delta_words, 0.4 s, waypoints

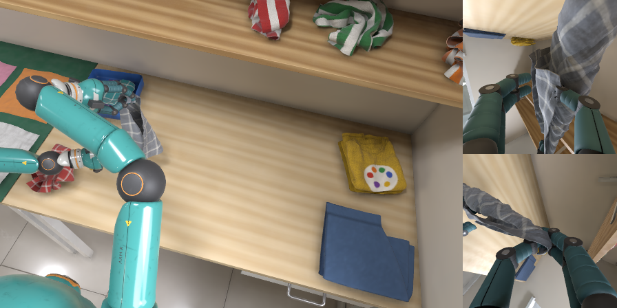R -238 672 587, 60 61 51, 36 -78 51, 0, tips 0 -1 144, 12 4 148, -12 3 147. L -264 875 557, 95 11 31, -31 -1 95, 25, tips 0 21 145, 12 -22 146, -12 -21 146. Base. Camera 1842, 5 84 53, 100 -6 0

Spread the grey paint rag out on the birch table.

R right 0 tipaway 0t500527481i500475483m500476486 L left 2 away 6 close 12t500495501i500507500m500507500
